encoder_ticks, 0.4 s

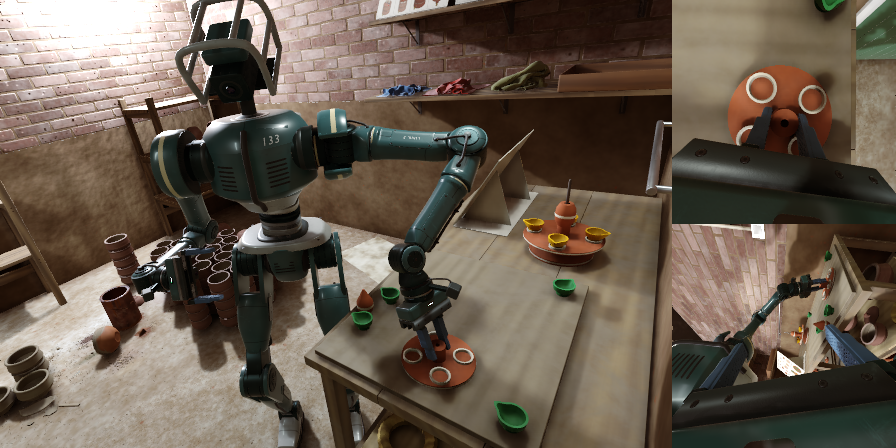R joints -33 8 17 125 -68 87 -16, 234 -128 184, 19 98 11, 35 4 -93, 110. L joints 85 71 -122 114 -135 59 100, 413 388 50, 31 23 -92, 61 -80 1, 34. Torso joints 411. Base. Camera 1015 255 655, -90 -7 -43, -1 99 -13
1670,2140,2239,3468,1273,3042,1865,110,3019,2854,663,3341,515,2714,3187,34,411,0,0,2048

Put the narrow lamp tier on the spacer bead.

1670,2141,2240,3469,1274,3042,1866,110,3089,2884,648,3381,555,2749,3154,20,410,0,0,2048
